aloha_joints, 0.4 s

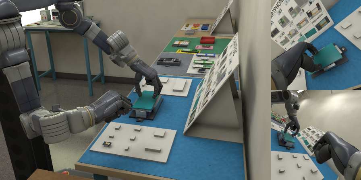R joints 21 18 19 93 84 -97 -71, 478 -210 120, 42 64 -64, 36 53 77, 0, tips 21 44 80, 18 48 125, 6 43 75, -10 40 66, -22 39 60. L joints 25 47 -72 108 15 -97 57, 474 52 62, 1 1 -100, -100 0 -1, 43, tips 15 -18 124, 24 -76 125, 6 -76 125, -10 -40 65, -21 -39 59. Torso joints 542. Base. Camera 749 -922 528, -29 87 -40, 95 30 -4
[0.433, 0.816, -1.264, 1.889, 0.265, -1.695, 0.991, 0.45, 0.015, -0.018, 0.124, 0.024, -0.076, 0.125, 0.006, -0.076, 0.125, -0.010, -0.040, 0.065, -0.021, -0.039, 0.059, 0.359, 0.307, 0.325, 1.620, 1.460, -1.695, -1.233, 0.00, 0.021, 0.044, 0.080, 0.018, 0.048, 0.125, 0.006, 0.043, 0.075, -0.010, 0.040, 0.066, -0.022, 0.039, 0.060, 0.542, 0.000, 0.000, 0.000]

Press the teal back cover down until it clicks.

[0.420, 0.815, -1.255, 1.876, 0.271, -1.694, 0.996, 0.50, 0.015, -0.016, 0.125, 0.024, -0.079, 0.125, 0.006, -0.079, 0.125, -0.010, -0.040, 0.067, -0.021, -0.039, 0.059, 0.359, 0.306, 0.325, 1.620, 1.460, -1.695, -1.234, 0.00, 0.021, 0.044, 0.080, 0.017, 0.049, 0.124, 0.006, 0.043, 0.075, -0.010, 0.040, 0.066, -0.022, 0.039, 0.060, 0.542, 0.000, 0.000, 0.000]
